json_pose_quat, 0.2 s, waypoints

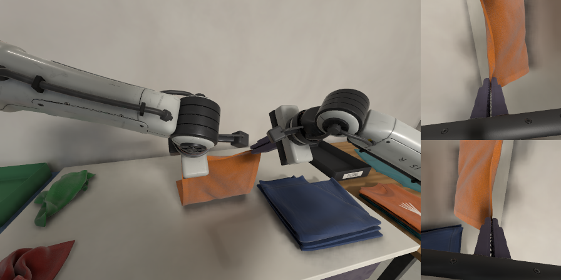R 610 -139 1067, 70 29 -65, 64 14 76, 3. L 568 58 1067, 74 15 -65, -64 -14 -76, 4. Base. Head 0 26. Camera 162 0 1315, 90 0 -44, 0 -100 0
{"right": {"position": [0.610, -0.139, 1.067], "rotation": [0.213, 0.549, 0.723, 0.361], "gripper": 0.003}, "left": {"position": [0.568, 0.058, 1.067], "rotation": [0.324, -0.706, 0.572, -0.265], "gripper": 0.004}, "base": [0.000, 0.000, 0.000], "head": [-0.001, 0.451]}

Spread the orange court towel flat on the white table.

{"right": {"position": [0.603, -0.141, 1.057], "rotation": [0.207, 0.552, 0.726, 0.353], "gripper": 0.006}, "left": {"position": [0.560, 0.056, 1.057], "rotation": [0.318, -0.709, 0.574, -0.259], "gripper": 0.002}, "head": [-0.001, 0.452]}
